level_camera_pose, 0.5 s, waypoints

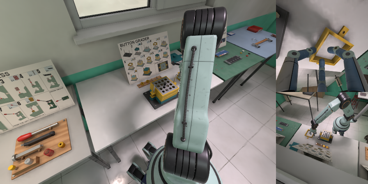R 350 571 632, 24 96 13, 83 -28 49, 36, tips 0 -26 146, 22 13 147, -23 13 146. Base. Camera 631, 0 77 64, 100 0 0
R588643408524596513583472549036t500500500i500500500m500500500 B500500500

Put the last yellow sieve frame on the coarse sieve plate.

R588652408524596513583472549025t500506500i493496500m505497500
